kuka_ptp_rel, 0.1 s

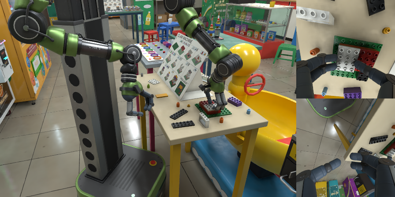R joints -43 -32 105 -26 -88 -16, 260 -152 84, 40 15 -90, 28 92 28, 19, tips 0 -19 130, 12 17 131, -12 17 131. L joints -22 32 24 -16 -93 -21, 488 92 32, 0 0 -100, -68 74 0, 36, tips 0 28 129, 12 -26 130, -12 -26 131. Torso joints 778. Base. Camera 605 -820 542, -39 80 -46, 90 43 -3

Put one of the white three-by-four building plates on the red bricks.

R: GRIP(19.0)
L: PTP_REL {A1 -0.01, A2 -0.45, A3 1.08, A4 0.00, A5 -0.61, A6 -0.17}
L: GRIP(38.1)
L: SET_index({index_x 0.0, index_y -1.0, index_z 0.1})
